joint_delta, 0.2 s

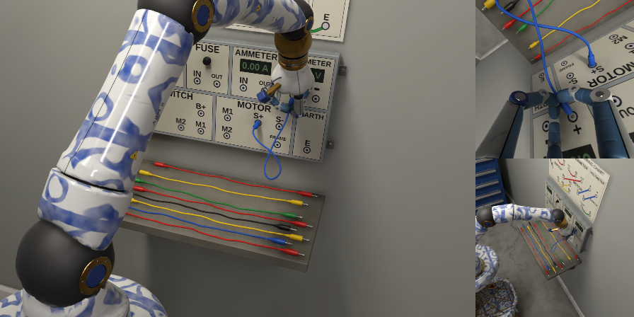R joints 16 32 -2 74 11 51 -54, 673 -157 1070, 43 0 -90, 77 52 36, 0, tips 0 1 132, 10 6 132, -9 5 131. Torso joints 520. Base. Camera -290 -312 1456, 85 25 -47, 30 -95 5

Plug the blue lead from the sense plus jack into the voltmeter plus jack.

R512475511542518451481501t500501498i496498497m501500499
